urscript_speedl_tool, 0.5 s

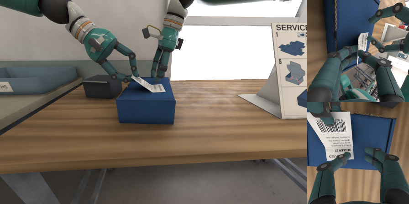R 13 97 414, -28 96 4, -10 -7 99, 34, tips 0 -26 145, 12 25 147, -12 25 147. L -62 82 359, 70 71 6, 71 -71 7, 0, tips 0 7 144, 12 -6 146, -12 -6 146. Base. Head -1 26. Camera 201, 0 44 90, 100 0 0

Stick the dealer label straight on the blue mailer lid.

speedl(in_tool([-0.001, 0.049, 0.017, 0.05, 0.03, -0.14]), a=5) # right
rq_move(186) # right
set_thumb([0.000, 0.000, 0.000]) # right
set_index([0.000, 0.000, 0.000]) # right
set_middle([0.000, 0.000, 0.000]) # right
speedl(in_tool([0.000, 0.000, -0.001, 0.00, 0.00, 0.00]), a=5) # left
rq_move(255) # left
set_thumb([0.000, 0.000, 0.000]) # left
set_index([0.000, 0.000, 0.000]) # left
set_middle([0.000, 0.000, 0.000]) # left
set_base([0.000, 0.000, 0.000])
set_head([0.00, 0.00])
